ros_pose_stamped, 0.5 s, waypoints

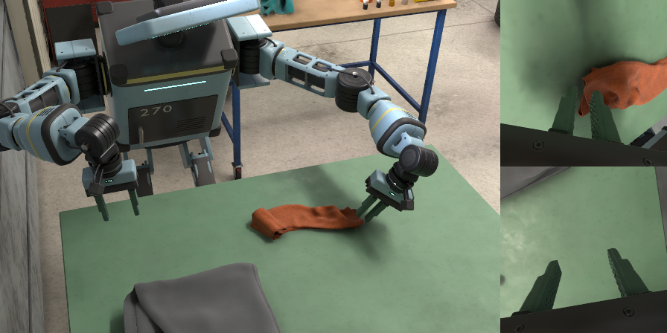R 574 -216 174, 2 11 -99, -15 -98 -11, 58. L 596 392 28, -20 -49 -85, -33 -78 53, 18. Base. Camera 1702 -267 1091, -77 24 -59, 30 95 0
right_pose: {position: {x: 0.5738, y: -0.2163, z: 0.1737}, orientation: {x: -0.996, y: 0.075, z: -0.006, w: 0.054}}
right_gripper: {position: 0.0583}
left_pose: {position: {x: 0.5964, y: 0.3920, z: 0.0277}, orientation: {x: 0.941, y: -0.192, z: -0.052, w: 0.272}}
left_gripper: {position: 0.0175}
base: {forward: 0.0000, left: 0.0000, turn_left: 0.000}

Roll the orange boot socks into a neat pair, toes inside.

right_pose: {position: {x: 0.5737, y: -0.2164, z: 0.1737}, orientation: {x: -0.996, y: 0.075, z: -0.007, w: 0.054}}
left_pose: {position: {x: 0.5892, y: 0.4096, z: 0.0357}, orientation: {x: 0.949, y: -0.114, z: -0.032, w: 0.291}}
left_gripper: {position: 0.0205}
base: {forward: 0.0003, left: 0.0001, turn_left: 0.000}
